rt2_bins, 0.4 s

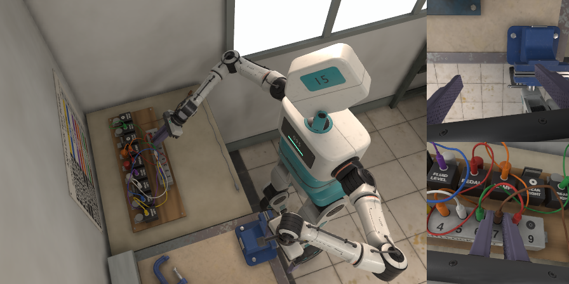R 591 -457 69, 71 -11 -69, -15 -99 0, 16. L 400 299 281, 0 0 -100, 0 -100 0, 128. Base. Camera 742 540 1576, -22 -48 -85, -89 45 -2

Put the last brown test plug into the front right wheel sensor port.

0 126 128 133 128 128 128 200 128 128 128 128 128 128 0 128 128 128
